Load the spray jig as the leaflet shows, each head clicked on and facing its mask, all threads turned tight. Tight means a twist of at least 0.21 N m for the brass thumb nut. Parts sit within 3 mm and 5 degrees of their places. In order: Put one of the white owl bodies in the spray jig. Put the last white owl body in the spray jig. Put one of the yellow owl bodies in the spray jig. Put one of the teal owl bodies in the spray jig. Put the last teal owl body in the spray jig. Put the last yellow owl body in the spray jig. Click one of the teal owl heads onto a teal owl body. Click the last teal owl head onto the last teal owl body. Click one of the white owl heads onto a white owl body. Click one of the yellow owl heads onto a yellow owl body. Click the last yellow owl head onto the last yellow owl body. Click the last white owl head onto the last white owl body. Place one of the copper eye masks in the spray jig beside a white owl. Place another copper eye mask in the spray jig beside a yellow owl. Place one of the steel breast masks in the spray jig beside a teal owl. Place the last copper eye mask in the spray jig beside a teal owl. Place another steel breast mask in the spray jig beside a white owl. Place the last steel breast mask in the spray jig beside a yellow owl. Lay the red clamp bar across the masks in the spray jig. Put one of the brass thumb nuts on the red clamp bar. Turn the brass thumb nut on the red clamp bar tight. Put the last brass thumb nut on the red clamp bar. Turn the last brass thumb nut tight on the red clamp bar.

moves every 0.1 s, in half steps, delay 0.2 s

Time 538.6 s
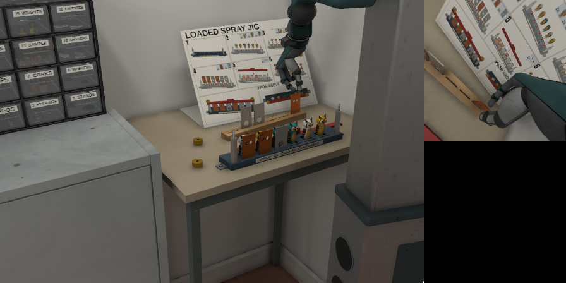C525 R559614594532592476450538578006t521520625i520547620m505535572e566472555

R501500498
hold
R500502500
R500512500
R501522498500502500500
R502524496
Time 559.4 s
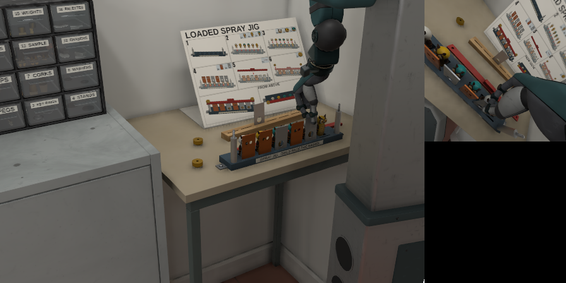C525 R563617542524596483454527585000t523534626i521547620m505535572e561474554

Rt504499499i500501500
hold
Rt503499499i500499500
Rt501497500
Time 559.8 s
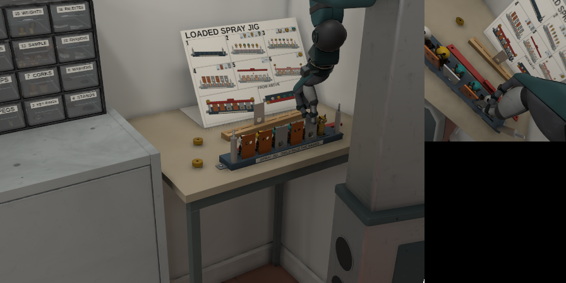C525 R563617542524596483454527585000t525533625i521548620m505535572e561474554

Rt499496501
Rt498496501
Rt497497500
hold
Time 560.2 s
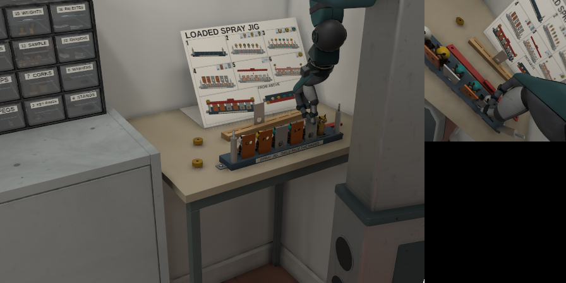C525 R563617542524596483454527585000t526529626i521547620m505535572e561474554

Rt498499500
Rt498497500
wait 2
R501500498t499497500
R502500496t499497500
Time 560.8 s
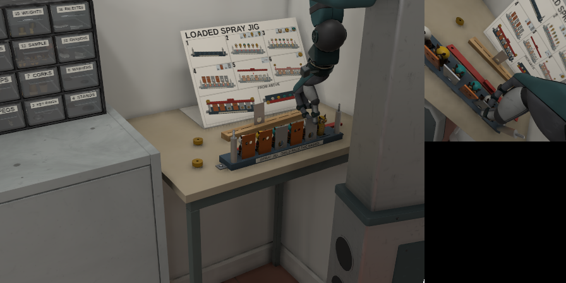C525 R563617542524596483454527585001t522525625i521547620m505535572e561474554

R502500495t499497500
Rt499497500
R503500499t500497500
Rt500497500
